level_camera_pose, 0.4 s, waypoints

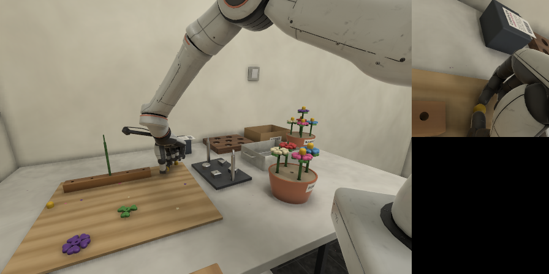R -169 355 736, 0 100 0, 13 0 99, 3, tips 25 49 154, 25 84 157, 9 62 93, -14 58 84, -30 58 75. Base. Camera 365, 0 27 96, 100 1 0
R458589434500600500513500599003t500500500i500500500m500500500r500500500l500500500 B500500500

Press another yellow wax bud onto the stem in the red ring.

R458588434500600500513500599000t500503499i501496498m500502499r499502499l500500499
